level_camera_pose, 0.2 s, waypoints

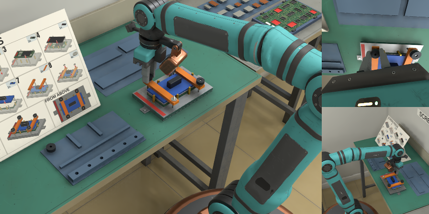R 22 921 1122, 0 100 0, 52 0 86, 23. Camera 984, 4 68 73, 100 -6 0
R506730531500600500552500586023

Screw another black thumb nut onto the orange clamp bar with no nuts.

R506730531500600500525500597033
